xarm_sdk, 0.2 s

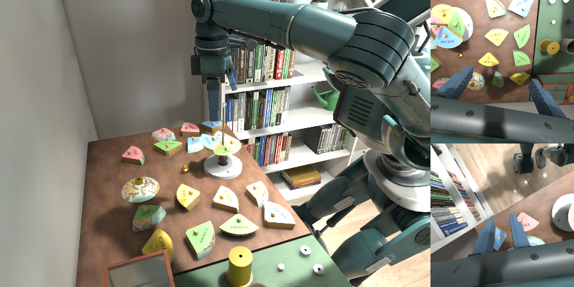R 438 -313 224, -34 -2 -94, -3 100 -1, 26. L 502 128 342, -1 0 -100, -7 100 0, 95. Base. Camera 481 727 616, 2 -85 -53, -100 -3 -1
right.set_servo_cartesian([438.4, -313.2, 223.5, -179.7, -19.9, -178.2])
right.set_gripper_position(197)
left.set_servo_cartesian([502.3, 128.1, 341.5, -180.0, -0.7, -175.8])
left.set_gripper_position(734)
base.move(0.0, 0.0, 0.0)

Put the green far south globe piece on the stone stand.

right.set_servo_cartesian([451.2, -291.7, 176.6, -179.7, -19.9, -178.3])
left.set_servo_cartesian([488.2, 140.8, 289.5, -180.1, -2.2, -163.3])
left.set_gripper_position(425)
